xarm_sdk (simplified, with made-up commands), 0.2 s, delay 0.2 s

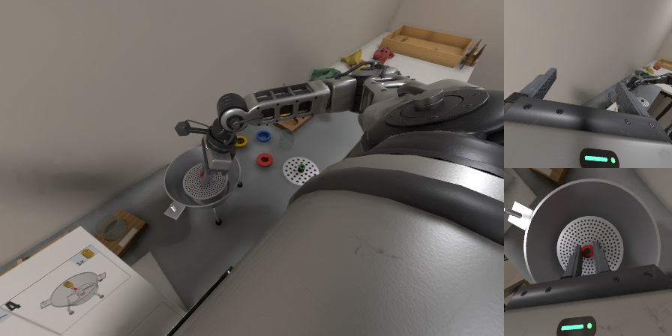R 389 -172 102, 23 40 -89, 87 -50 0, 21. L 279 340 560, 74 -67 -8, -67 -73 -16, 110. Base. Head -46 52. Camera 92 -54 513, 43 -44 -79, -72 -70 0
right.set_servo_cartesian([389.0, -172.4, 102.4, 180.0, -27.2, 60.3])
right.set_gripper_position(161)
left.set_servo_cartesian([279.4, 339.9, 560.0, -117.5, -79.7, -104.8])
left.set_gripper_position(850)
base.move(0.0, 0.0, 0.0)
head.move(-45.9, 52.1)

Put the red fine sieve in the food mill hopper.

right.set_servo_cartesian([389.5, -172.1, 65.7, 179.5, -27.0, 60.5])
right.set_gripper_position(87)
left.set_servo_cartesian([279.3, 339.9, 560.0, -117.5, -79.7, -104.8])
head.move(-45.8, 52.0)
